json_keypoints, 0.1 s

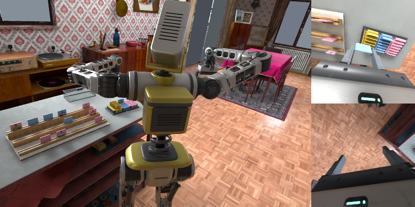R 350 -356 271, 0 0 -100, 0 100 0, 110. L 491 210 151, -6 9 -99, 52 -84 -11, 47. Base. Camera -728 207 684, 87 -21 -44, -19 -98 10
{"right": {"points": [349.7, -355.8, 390.5, 349.7, -420.9, 270.6, 349.9, -290.9, 270.4]}, "left": {"points": [498.0, 199.2, 270.3, 508.9, 181.8, 147.4, 473.6, 238.7, 154.7]}, "base": [0.0, 0.0, 0.000]}

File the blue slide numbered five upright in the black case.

{"right": {"points": [349.8, -356.0, 390.3, 349.7, -421.0, 270.3, 349.8, -291.0, 270.3]}, "left": {"points": [532.8, 158.4, 260.4, 541.7, 144.2, 137.5, 509.4, 197.2, 145.0]}}
